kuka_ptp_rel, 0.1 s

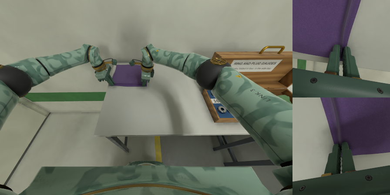R joints 89 -2 -97 44 -111 86 -68, 589 16 15, 1 15 -99, 100 -2 0, 5. L joints 88 34 -94 64 -107 85 -88, 594 224 15, -1 -22 -98, -100 3 0, 8. Torso joints 313. Base. Head 0 54. Camera 147 0 479, 58 0 -81, 0 -100 0

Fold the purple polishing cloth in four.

R: PTP_REL {A1 0.06, A2 0.10, A3 0.00, A4 0.24, A5 -0.02, A6 0.03, A7 0.14}
R: GRIP(4.4)
L: PTP_REL {A1 -0.03, A2 -0.06, A3 -0.04, A4 -0.12, A5 0.07, A6 0.13, A7 -0.13}
L: GRIP(8.8)
